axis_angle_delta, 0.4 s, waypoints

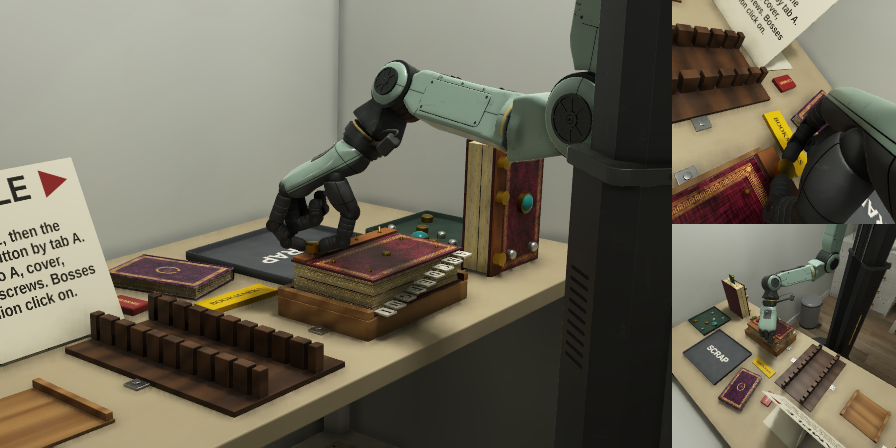R 437 292 89, -1 0 -100, 32 95 0, 7, tips 23 37 129, 24 72 130, 8 54 75, -13 51 68. Base. Camera -1068 545 535, 95 -18 -26, -18 -98 1

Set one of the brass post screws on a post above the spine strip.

position: -0.1 -0.1 -0.1; rotation: 0.01 0.00 -1.00 25.2; gripper: 0.0; thumb: 0.2 0.8 -0.2; index: 0.1 -0.8 -0.4; middle: 0.0 0.0 0.0; ring: 0.0 -0.1 0.0
base: 0.0 0.0 0.0
